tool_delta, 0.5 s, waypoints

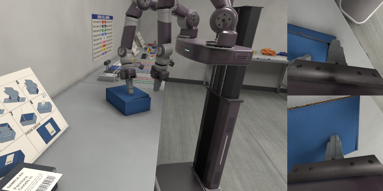R -49 379 1031, 19 94 -29, 53 -35 -78, 0. L 91 344 1007, -8 97 22, 57 22 -79, 0. Base. Camera 478, 2 36 93, 100 -6 0

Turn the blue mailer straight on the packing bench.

R510471458500500500500 L452525516512493504500 B500500500
